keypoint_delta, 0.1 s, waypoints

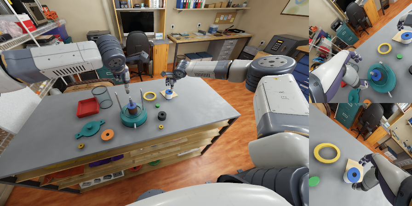R 112 460 619, 0 100 0, -23 0 97, 69, tips 15 5 125, 24 89 125, 6 88 126, -10 40 66, -21 39 60. L -139 310 434, 1 100 0, 22 0 -97, 75, tips 15 -1 124, 24 -92 126, 6 -92 125, -10 -40 66, -21 -39 59. Base. Camera 568, 0 71 70, 100 0 0

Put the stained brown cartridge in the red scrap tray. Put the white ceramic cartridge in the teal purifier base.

R501510499500500496497500504t500499500i500500500m500500500r500501500l500500500 L501509500497500504499500496t501497500i500501500m500501500r500500500l500500500 B500500500
